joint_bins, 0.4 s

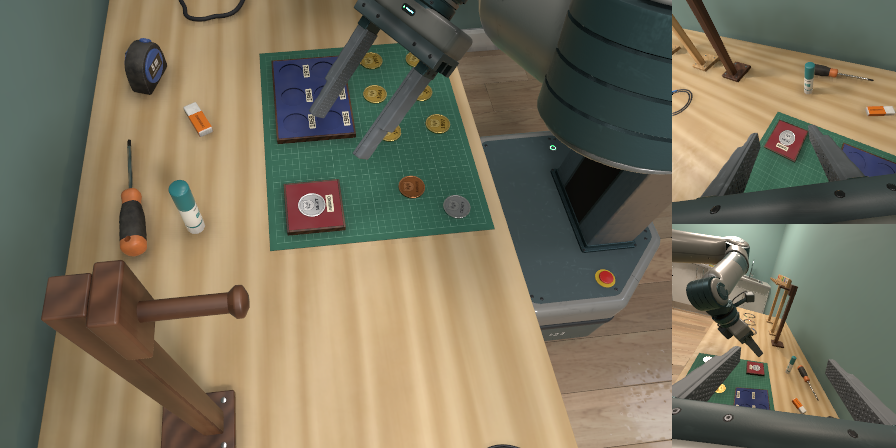R joints 54 47 -30 122 -80 52 -25, 570 -87 1112, 28 94 -21, 95 -24 20, 128. L joints 109 34 -113 135 -120 102 133, 573 230 935, 59 38 -71, 54 -84 0, 74. Torso joints 606. Camera 629 650 1431, -6 -50 -87, -99 11 0

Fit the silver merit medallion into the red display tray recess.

done
